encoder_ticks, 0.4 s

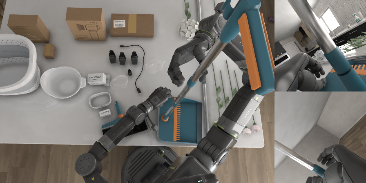R joints -28 111 65 90 23 75 -143, 245 -242 1596, -74 65 18, 67 74 4, 40, tips 15 19 124, 21 74 125, 4 74 125, -13 75 122, -28 77 109. L joints 69 -4 -91 84 92 -17 -20, 300 -322 1028, -11 -58 -81, 2 81 -58, 8, tips 16 -36 124, 21 -58 126, 3 -59 125, -13 -59 122, -27 -61 109. Torso joints 377. Camera 202 10 2171, 19 -20 -96, -70 -72 1
1728,3309,2793,3076,2314,2896,416,40,15,19,124,21,74,125,4,74,125,-13,75,122,-28,77,109,2834,1998,1009,3005,3097,1857,1825,8,16,-36,124,21,-58,126,3,-59,125,-13,-59,122,-27,-61,109,377

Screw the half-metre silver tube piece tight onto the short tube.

1584,3477,2839,2954,2489,3170,357,34,15,24,124,21,71,125,4,72,125,-13,73,122,-28,75,109,2830,1996,1007,2999,3098,1856,1818,16,13,-27,126,22,-58,125,3,-59,125,-13,-58,122,-27,-61,109,377
